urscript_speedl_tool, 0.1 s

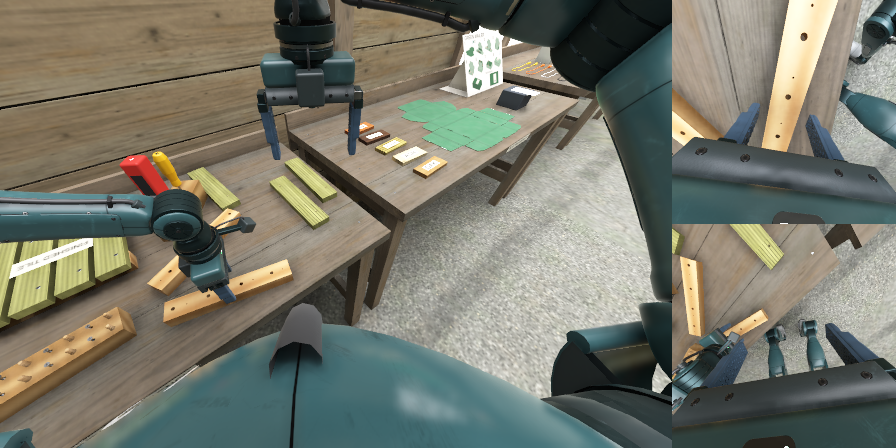R -35 182 334, 0 100 0, 99 0 12, 110. L -237 446 237, -1 100 0, 41 1 -91, 65. Base. Camera 499, 0 73 68, 100 0 0

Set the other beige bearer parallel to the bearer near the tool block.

speedl(in_tool([0.000, 0.000, 0.000, 0.00, 0.00, 0.00]), a=5) # right
rq_move(0) # right
speedl(in_tool([-0.001, -0.001, 0.076, 0.00, 0.00, 0.00]), a=5) # left
rq_move(103) # left
set_base([0.000, 0.000, 0.00])
